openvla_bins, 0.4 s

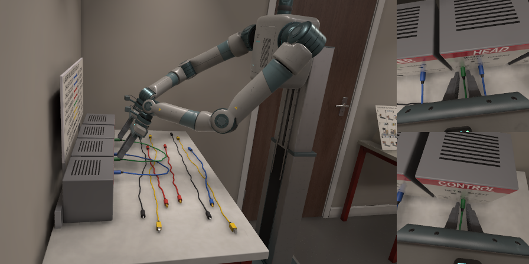R -415 19 1635, -58 80 14, -21 -31 93, 20. L -352 102 1389, -57 82 11, -28 -31 91, 21. Base. Camera 598, 11 -95 -29

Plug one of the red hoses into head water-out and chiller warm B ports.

157 112 122 122 181 145 41 169 118 84 134 77 113 42 128 128 128
